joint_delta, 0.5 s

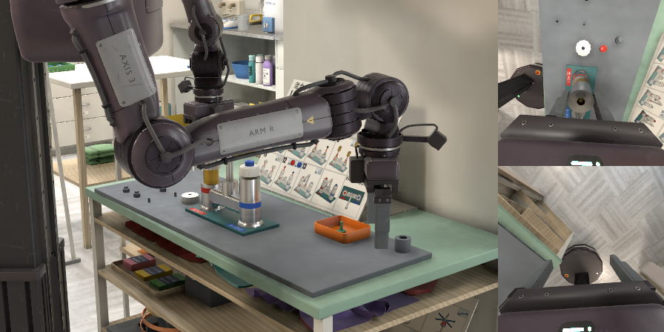R joints 12 -5 -26 87 7 -100 19, 477 -36 178, 0 0 -100, 0 -100 0, 110. L joints 2 109 -75 104 -16 5 43, 160 565 153, 0 0 -100, 77 63 0, 45. Torso joints 931. Base. Camera 335 -1282 608, -5 97 -25, 100 4 -2

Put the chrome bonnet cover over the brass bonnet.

L497478501482500495496488 B500500500
